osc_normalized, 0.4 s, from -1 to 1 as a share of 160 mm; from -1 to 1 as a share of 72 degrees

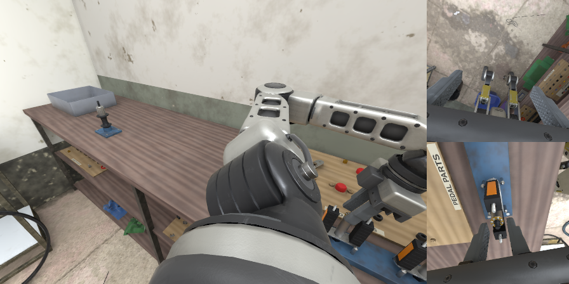R -168 -406 123, 27 -7 -96, 23 97 0, 29. L 452 109 357, 0 0 -100, 0 -100 0, 110. Base. Head -74 32. Camera 64 -87 457, 23 -82 -52, -96 -27 0

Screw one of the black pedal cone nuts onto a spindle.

[-0.026, -0.020, 0.174, -0.002, 0.006, 0.029, 0.47, 0.000, 0.000, 0.000, 0.000, 0.000, 0.000, -1.00, 0.000, 0.000, 0.000, 0.000, 0.000]
